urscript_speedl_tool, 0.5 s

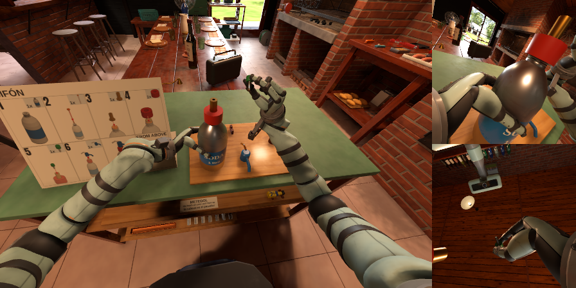R 81 142 300, -81 -57 16, 34 -67 -66, 4, tips 14 27 104, 14 49 105, 5 38 53. L -9 344 301, 95 31 -5, -5 0 -100, 81, tips 12 11 103, 17 -89 104, 3 -88 105. Base. Camera 465, 3 76 65, 100 -4 0

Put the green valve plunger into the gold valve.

speedl(in_tool([0.031, -0.015, 0.097, -0.33, 0.26, -0.57]), a=5) # right
rq_move(255) # right
set_thumb([0.000, 0.000, 0.000]) # right
set_index([0.000, 0.000, 0.000]) # right
set_middle([0.000, 0.000, 0.000]) # right
speedl(in_tool([0.000, 0.000, 0.000, 0.00, 0.00, 0.00]), a=5) # left
rq_move(27) # left
set_thumb([0.000, 0.000, 0.000]) # left
set_index([0.000, 0.000, 0.000]) # left
set_middle([0.000, 0.000, 0.000]) # left
set_base([0.000, 0.000, 0.000])
